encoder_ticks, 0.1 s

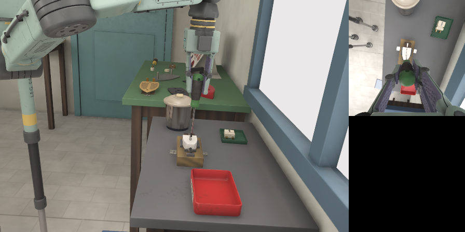R joints 36 113 -79 98 -65 97 -51, 687 148 923, 0 0 -100, 89 46 0, 28. Torso joints 546. Base. Camera 879 -623 1123, -29 89 -35, 94 33 6
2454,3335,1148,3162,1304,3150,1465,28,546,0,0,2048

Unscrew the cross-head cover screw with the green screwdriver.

2457,3341,1144,3163,1310,3145,1796,19,545,0,0,2048
